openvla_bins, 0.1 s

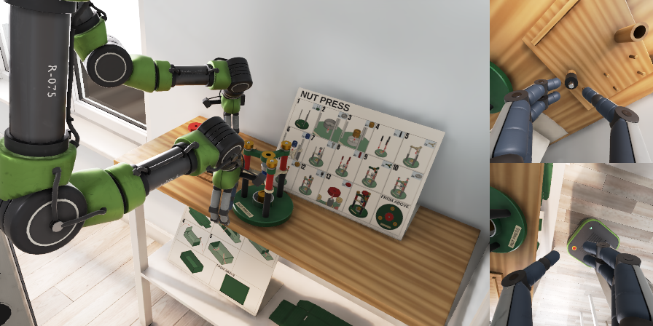R -45 111 1000, -7 84 54, -28 51 -81, 35, tips 0 -26 145, 12 25 146, -12 25 146. L -50 -89 1353, -7 84 55, -20 -55 81, 32, tips 0 25 146, 12 -24 147, -12 -24 147. Base. Camera 770, 7 -84 -55

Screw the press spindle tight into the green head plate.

128 128 128 128 128 128 71 128 128 128 128 128 128 128 128 128 128 133 132 128 128 128 65 128 128 128 128 128 128 128 128 128 128 128 128
